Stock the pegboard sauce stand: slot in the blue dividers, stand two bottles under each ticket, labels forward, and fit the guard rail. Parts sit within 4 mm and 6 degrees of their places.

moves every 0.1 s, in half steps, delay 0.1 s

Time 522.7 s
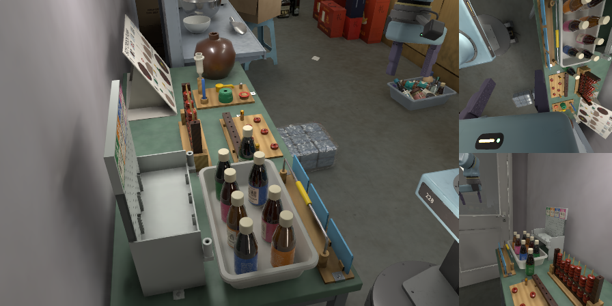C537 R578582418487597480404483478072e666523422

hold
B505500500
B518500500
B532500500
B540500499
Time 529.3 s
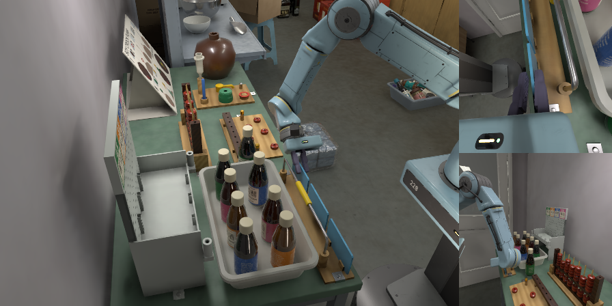C537 R546668444517558420402501480005e569566464

hold
hold
R500494500
R500484500
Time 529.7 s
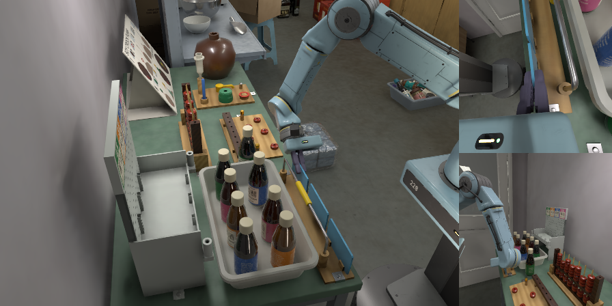C537 R546668444517558420402501480003e569566464

R500466500
R500444500
R500424500500502500500
R498408499500508500500
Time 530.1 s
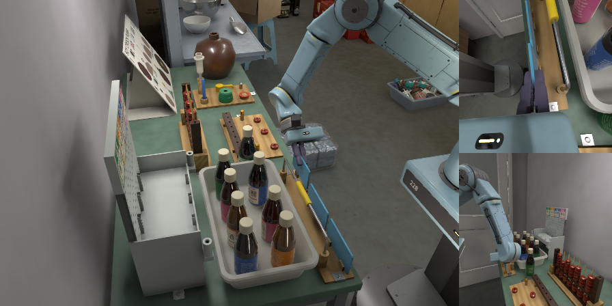C537 R546659444516558420402501480003e572560462

R498400499500514500500
R497402501500522500500
R496404500498530499500
R492408498497534501500
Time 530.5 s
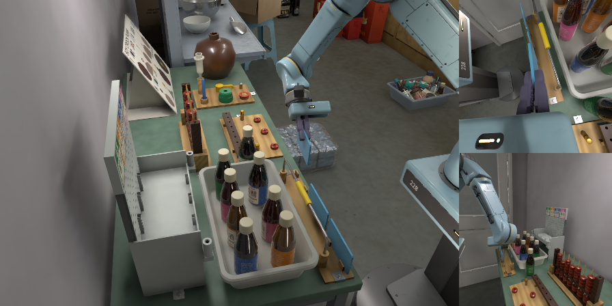C537 R545640444508559419400501491003e582544457

R483418493499536502500
R471434485500538500500
R457454475500538500500
R441472465500536500500
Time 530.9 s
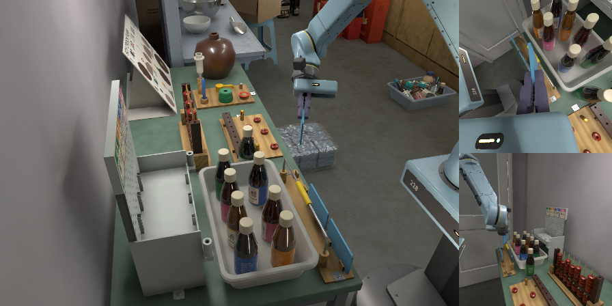C537 R542622442485558420402500519003e593531450

R428486457500536500500
R421496453499538502500
R418498449499538502500
R418500449500538500500
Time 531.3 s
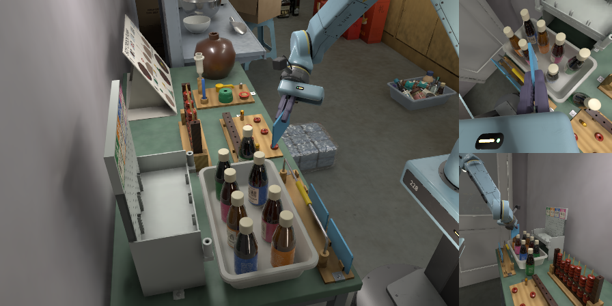C537 R524618432460558429413500549003e593528440

R418500449502538501500
R417500451502538501500
R417500451500538500500
R418500449500538500500
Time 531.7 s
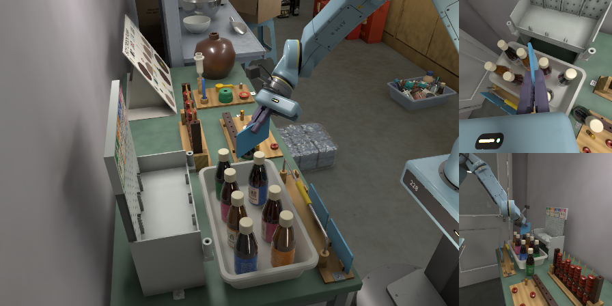C537 R508618422444558441427500569003e589529429

R420500450502538501500
R419500452502538501500
R417500451500538500500
R419500452500536500500
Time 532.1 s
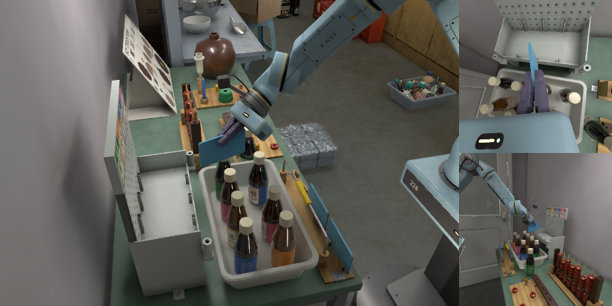C537 R488617410428558462453500588003e585531417

R418500454502534501500
R416502457502528501500
R419506464502522501500
R427510473502514501500
